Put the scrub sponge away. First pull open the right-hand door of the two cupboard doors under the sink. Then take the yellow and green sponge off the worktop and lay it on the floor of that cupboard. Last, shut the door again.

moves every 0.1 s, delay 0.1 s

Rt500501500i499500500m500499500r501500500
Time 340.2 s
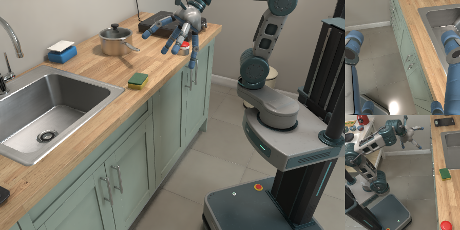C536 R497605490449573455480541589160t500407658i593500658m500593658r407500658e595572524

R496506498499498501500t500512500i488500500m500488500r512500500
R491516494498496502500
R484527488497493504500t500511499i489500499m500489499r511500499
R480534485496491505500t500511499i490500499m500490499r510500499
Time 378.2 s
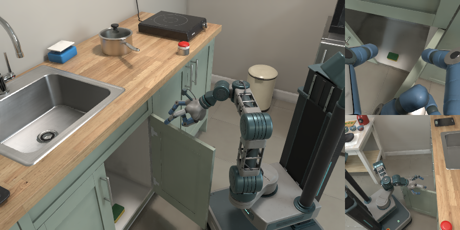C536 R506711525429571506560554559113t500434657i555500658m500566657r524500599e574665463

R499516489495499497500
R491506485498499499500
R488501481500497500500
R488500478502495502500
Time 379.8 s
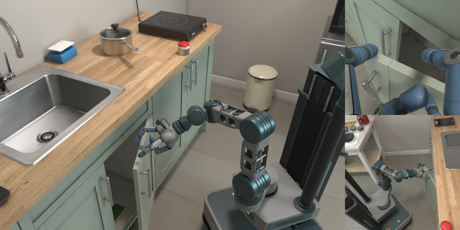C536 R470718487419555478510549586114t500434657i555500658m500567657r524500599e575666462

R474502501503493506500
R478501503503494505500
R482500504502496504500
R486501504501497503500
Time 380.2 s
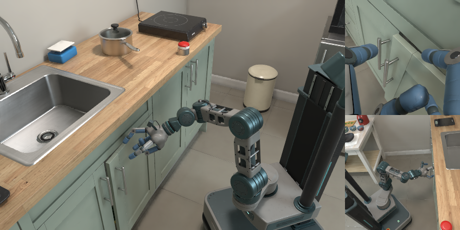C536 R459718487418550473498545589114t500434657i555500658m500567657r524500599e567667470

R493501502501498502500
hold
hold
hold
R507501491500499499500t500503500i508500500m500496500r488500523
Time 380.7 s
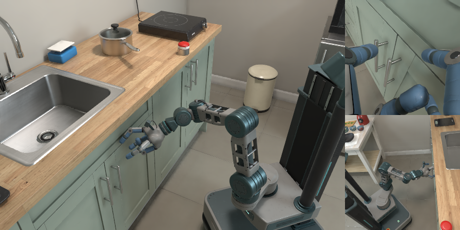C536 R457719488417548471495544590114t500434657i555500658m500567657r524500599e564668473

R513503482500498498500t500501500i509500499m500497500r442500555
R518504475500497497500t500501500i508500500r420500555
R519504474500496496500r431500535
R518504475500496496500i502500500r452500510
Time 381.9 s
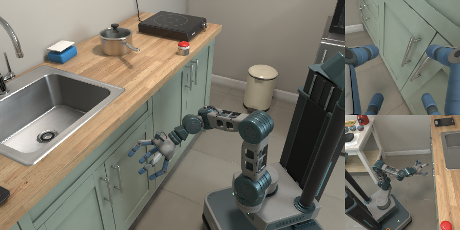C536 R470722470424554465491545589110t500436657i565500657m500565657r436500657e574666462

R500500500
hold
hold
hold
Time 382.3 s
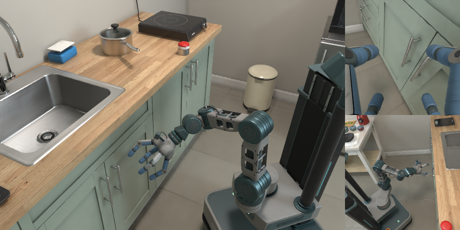C536 R470722470424554465491545589110t500436657i565500657m500565657r436500657e574666462

hold
hold
hold
hold
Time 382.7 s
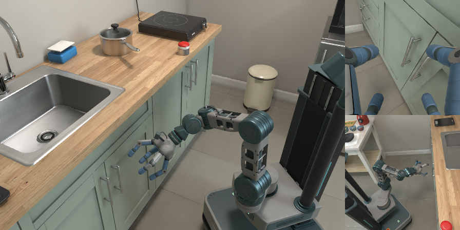C536 R470722470424554465491545589110t500436657i565500657m500565657r436500657e574666462

done
